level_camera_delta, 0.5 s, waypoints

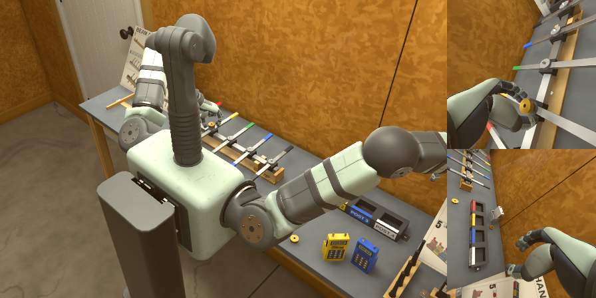R 524 716 742, 1 100 0, 5 0 100, 35, tips 12 15 104, 20 63 105, 6 63 105, -9 34 55. L -64 939 1256, -1 100 0, -96 -1 -30, 37, tips 12 -15 104, 20 -64 105, 5 -64 105, -8 -34 55. Base. Camera 1031, -1 65 76, 100 2 0

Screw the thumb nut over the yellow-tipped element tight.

R500500500500500500499t500500500i500500500m500500500r500500500 L500500499501382501500t500500500i500500500m500499500r500500500 B500499500
